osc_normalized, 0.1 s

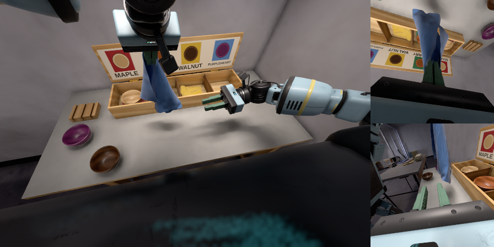R 455 -161 198, 0 99 -13, 100 0 0, 25. L 493 10 373, 57 13 -81, -9 99 9, 2. Base. Head -12 55. Camera 148 -14 549, 56 -11 -82, -20 -98 0

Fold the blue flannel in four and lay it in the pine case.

[0.007, 0.011, 0.010, 0.000, 0.000, 0.000, 0.55, 0.011, 0.006, -0.005, -0.010, -0.022, 0.091, 1.00, 0.000, 0.000, 0.000, 0.000, 0.000]
